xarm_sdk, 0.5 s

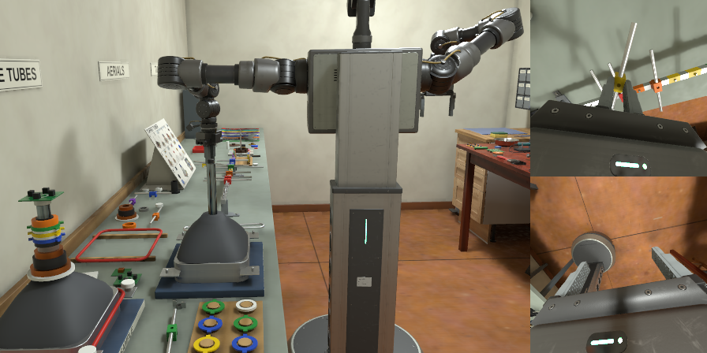R 398 -358 313, 0 -1 -100, 11 -99 1, 110. L 245 560 147, -1 0 -100, 87 -49 -1, 17. Base. Camera -1587 219 516, 97 6 -23, 6 -100 -2
right.set_servo_cartesian([397.7, -357.5, 313.1, 179.7, -0.1, 6.6])
right.set_gripper_position(850)
left.set_servo_cartesian([244.6, 560.2, 146.9, -179.6, 0.0, 60.6])
left.set_gripper_position(129)
base.move(0.0, 0.0, 0.0)

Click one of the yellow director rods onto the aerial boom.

right.set_servo_cartesian([397.8, -357.7, 312.7, 179.7, 0.0, 6.6])
left.set_servo_cartesian([363.8, 519.2, 144.2, -180.0, 0.1, 83.4])
left.set_gripper_position(0)
